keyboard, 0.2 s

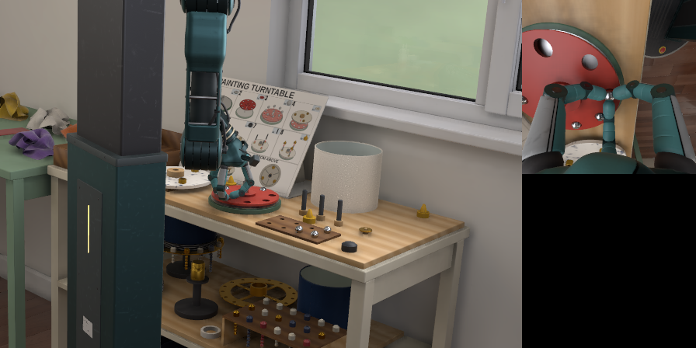R -50 627 2122, 0 100 0, -97 0 -26, 13, tips 0 -14 136, 13 8 137, -13 8 137. Base. Camera 1449, 1 25 97, 100 -6 0

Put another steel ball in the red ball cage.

> r1 x2 thumb 0 -6 4 index 10 5 8 middle -10 6 8
